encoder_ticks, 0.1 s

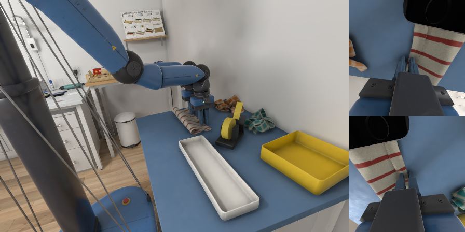R joints -25 27 55 -1 -80 -67, 550 -4 16, 3 0 -100, 100 3 3, 13. L joints -11 19 68 -1 -85 -77, 546 128 15, 3 1 -100, -100 -3 -3, 13. Torso joints 742. Base. Camera 275 -688 397, 18 89 -42, 97 -24 -10
1769,2359,2668,2040,1137,1283,13,1924,2262,2819,2041,1084,1171,13,742,0,0,2048

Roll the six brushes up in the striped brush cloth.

1771,2371,2656,2040,1134,1281,17,1927,2274,2807,2045,1079,1168,17,742,0,0,2048
